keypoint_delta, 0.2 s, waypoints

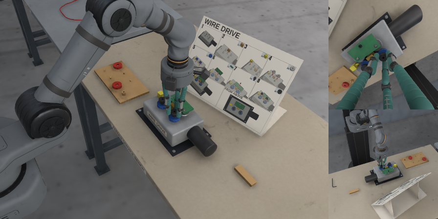R 49 764 776, 0 100 -1, 65 0 -76, 26. Base. Camera 877, 1 70 71, 100 -2 0

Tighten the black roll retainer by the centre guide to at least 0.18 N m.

R500500500491500512509500490 B500500500
